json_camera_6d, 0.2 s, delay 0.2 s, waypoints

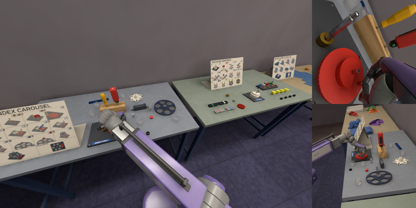R -238 140 753, 36 64 68, -38 -57 73, 0, tips 16 43 101, 20 51 100, 7 32 70, -8 29 64, -17 31 57. Base. Camera 644, 0 -74 -67
{"arm": {"position": [-0.238, 0.140, 0.753], "rotation": [-0.851, 0.523, -0.040, -0.382, -0.565, 0.731], "gripper": 0.000, "thumb": [0.016, 0.043, 0.101], "index": [0.020, 0.051, 0.100], "middle": [0.007, 0.032, 0.070], "ring": [-0.008, 0.029, 0.064], "little": [-0.017, 0.031, 0.057]}, "base": [0.000, 0.000, 0.000]}

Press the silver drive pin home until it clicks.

{"arm": {"position": [-0.234, 0.147, 0.751], "rotation": [-0.850, 0.526, -0.038, -0.381, -0.564, 0.733], "gripper": 0.000, "thumb": [0.021, 0.060, 0.090], "index": [0.024, 0.035, 0.088], "middle": [0.007, 0.032, 0.071], "ring": [-0.008, 0.029, 0.063], "little": [-0.017, 0.031, 0.057]}, "base": [0.000, 0.000, 0.000]}
